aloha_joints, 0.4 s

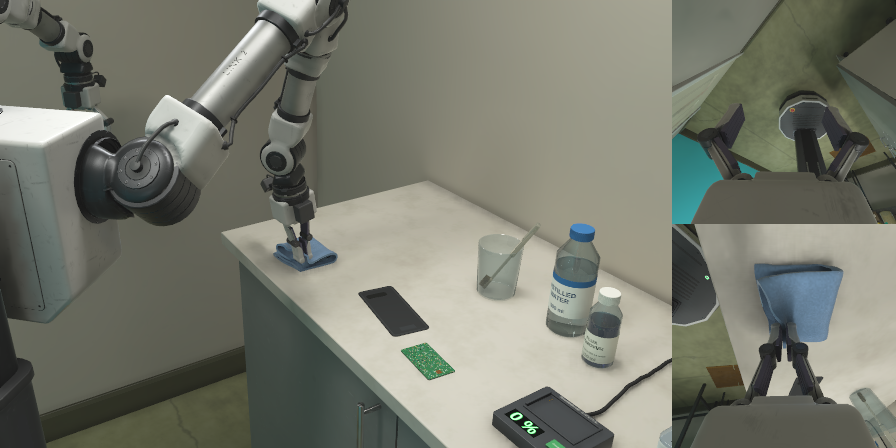R joints 138 26 132 -106 -23 37, 423 -354 33, 12 -11 -99, 75 -64 16, 5. L joints 124 0 68 0 -56 0, 680 248 131, 0 0 -100, 0 -100 0, 96. Torso joints 651. Camera -740 -697 679, 88 21 -43, 23 -97 0
[2.168, 0.000, 1.179, -0.002, -0.985, 0.002, 1.00, 2.409, 0.450, 2.311, -1.850, -0.408, 0.639, 0.05, 0.651]

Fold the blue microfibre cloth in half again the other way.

[2.168, 0.000, 1.179, -0.002, -0.984, 0.002, 1.00, 2.421, 0.475, 2.255, -1.484, -0.379, 0.262, 0.00, 0.651]
